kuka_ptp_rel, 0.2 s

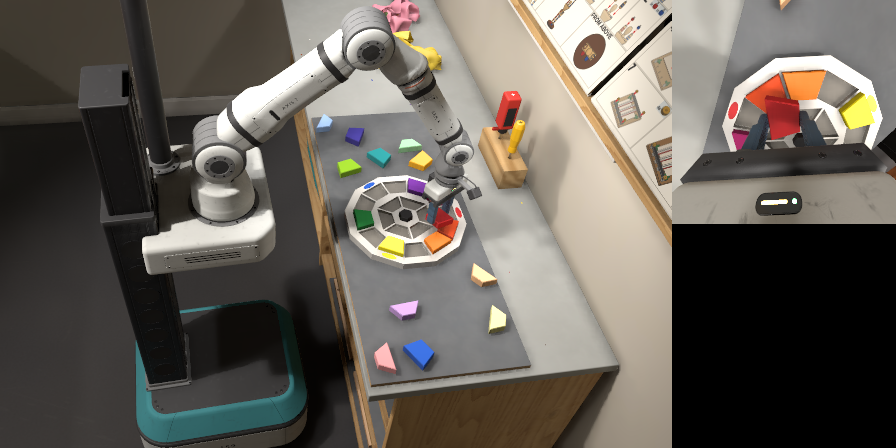R joints 4 43 103 -1 34 56, 593 -43 89, -1 -1 -100, -87 -50 1, 44. Torso joints 524. Base. Camera 26 -1119 1311, 18 65 -74, 98 -20 6

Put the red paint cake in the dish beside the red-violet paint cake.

PTP_REL {A1 -2.97, A2 2.59, A3 -5.39, A4 -0.50, A5 2.78, A6 20.87}
GRIP(34.0)
